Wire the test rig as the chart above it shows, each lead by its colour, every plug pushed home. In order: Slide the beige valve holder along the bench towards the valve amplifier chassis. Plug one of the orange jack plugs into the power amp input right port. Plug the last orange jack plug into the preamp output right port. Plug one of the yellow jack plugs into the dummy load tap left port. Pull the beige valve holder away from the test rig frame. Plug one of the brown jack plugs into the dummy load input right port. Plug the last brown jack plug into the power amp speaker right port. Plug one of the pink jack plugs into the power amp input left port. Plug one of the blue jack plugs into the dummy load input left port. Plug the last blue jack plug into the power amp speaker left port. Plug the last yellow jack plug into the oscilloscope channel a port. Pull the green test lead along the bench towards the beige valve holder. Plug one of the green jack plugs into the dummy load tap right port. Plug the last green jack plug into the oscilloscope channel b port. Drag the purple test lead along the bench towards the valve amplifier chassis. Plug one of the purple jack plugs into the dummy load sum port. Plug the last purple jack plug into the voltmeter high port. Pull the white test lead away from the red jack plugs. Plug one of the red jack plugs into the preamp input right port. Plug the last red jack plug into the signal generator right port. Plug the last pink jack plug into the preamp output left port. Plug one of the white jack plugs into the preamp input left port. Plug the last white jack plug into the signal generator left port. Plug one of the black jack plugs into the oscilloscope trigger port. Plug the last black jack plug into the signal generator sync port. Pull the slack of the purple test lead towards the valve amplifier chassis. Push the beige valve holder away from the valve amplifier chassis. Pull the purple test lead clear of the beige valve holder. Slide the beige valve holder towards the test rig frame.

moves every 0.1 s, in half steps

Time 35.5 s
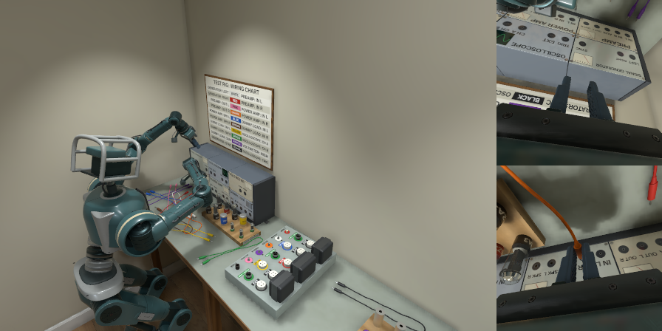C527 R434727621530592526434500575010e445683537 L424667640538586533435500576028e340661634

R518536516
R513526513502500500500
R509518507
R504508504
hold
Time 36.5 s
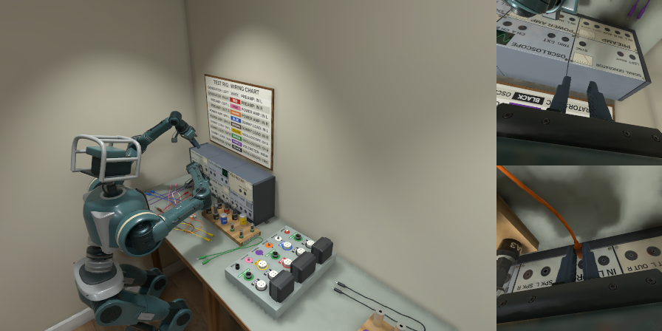C527 R438733624531591527434500576010e444687538 L424667640538586533435500576028e340661634

R506500503
R509500507
R511498509
R513500511
R515500511
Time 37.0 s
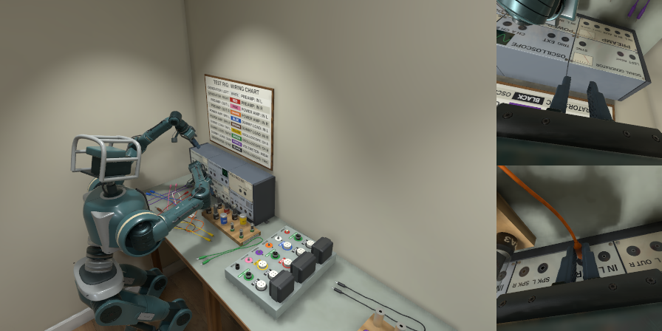C527 R440733627531591526434500576010e443687539 L424667640538586533435500576028e340661634

R513500511
R513500511
hold
hold
R509502507
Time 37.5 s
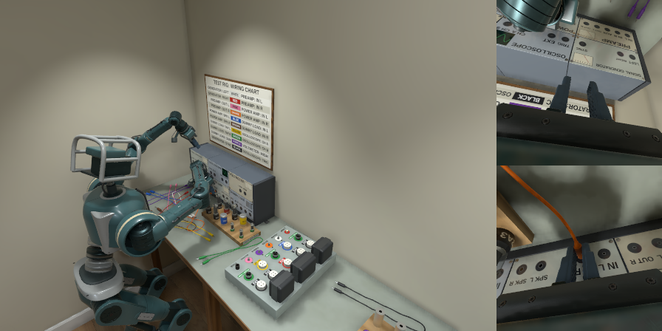C527 R442733628530592526434500576010e442687540 L423667640538586533435500576028e340661634

R513502511
R517502514
R522502516
R520502516
hold
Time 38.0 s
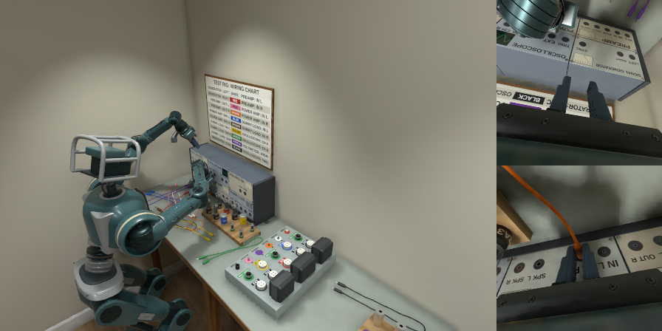C527 R443733629530592525435501576010e440687541 L423666640538586533435500576028e340661634

hold
R517502514
R520502516
R522502518
hold
hold
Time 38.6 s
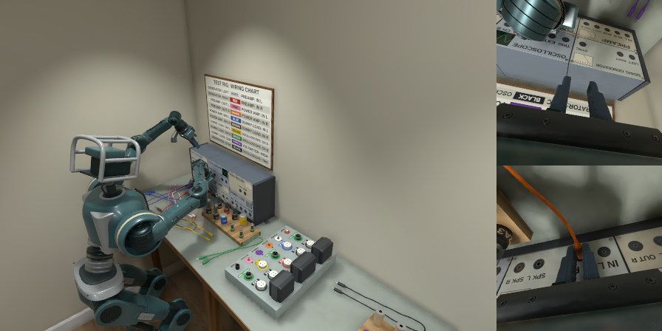C527 R443733629529593524435501576010e439687542 L423666640538586533435500576028e340661634

R511502507e511494493
R502502500e519490484
R498500498e513498489
R498500498502500500514e504502500
hold
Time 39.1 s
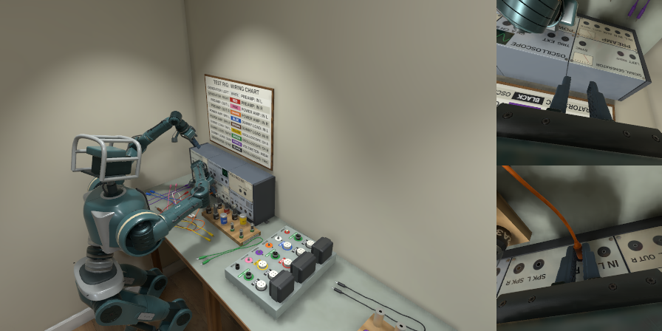C527 R443733629530591527434500575016e442686540 L424667640538586533435500576028e340660634

R500500498
hold
hold
R496494496
R491486493498500500500
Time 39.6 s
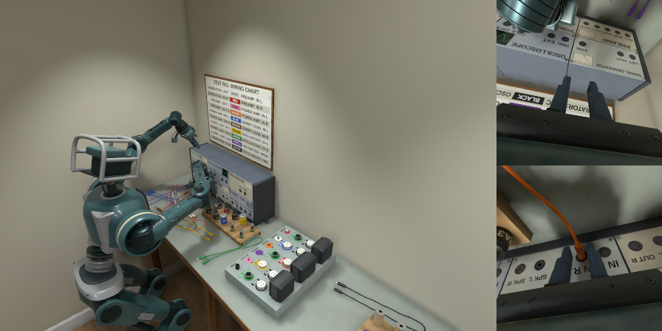C527 R442733628530591527435500576024e442686540 L424667640538586533435500576028e340661634

R485472487496500500500
R478462484496500502500
R474452478496500502500
R472444475
R475436468
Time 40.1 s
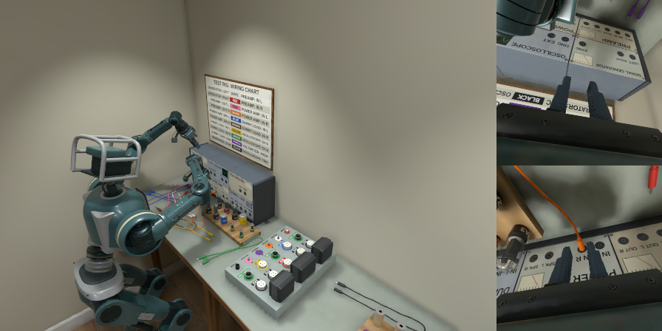C527 R436722623529592524434501575024e443680538 L424667640538586533435500576028e340661634

R482432461e516460478
R506436453500500500500e529462465
R531442443502500498500e544470450
R552446435
R562448430502500498500
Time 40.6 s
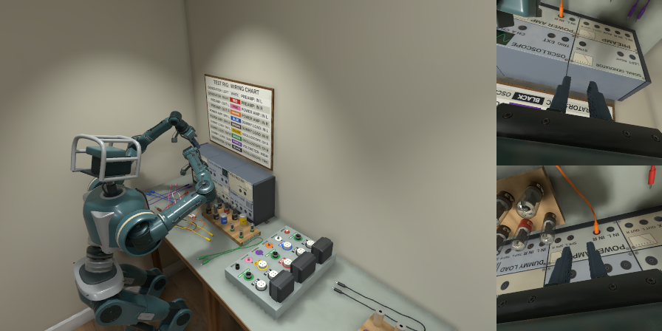C527 R441704609530592526434501575024e453671527 L424667640538586533435500576028e340661634

R566448428504500496500
R566448428504502496503
R566448430e535480424
R566450430502500498500
R566450430504500496500
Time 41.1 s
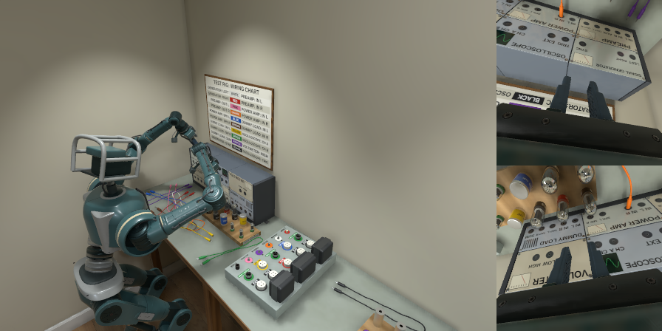C527 R459690589533590529435500576027e464667507 L424667640538586533435500576028e340661634

R566448428
R564448428502500496500
R564448430504500496500
R562452432
R559456438502502498500e503488444
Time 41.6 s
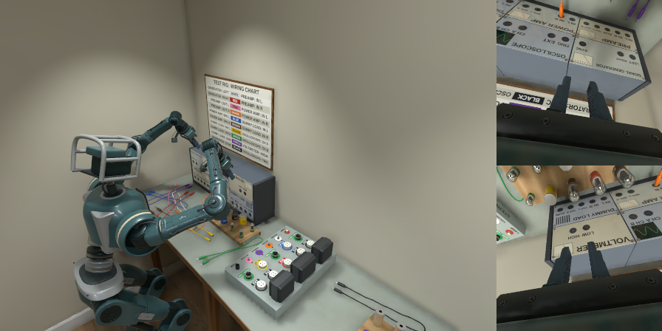C527 R477676569536588532434500575027e469665488 L424667640538586533435500576028e340661634

R544466454502502496500
R527476469
R515490485
R506498495500500500500
R500500500
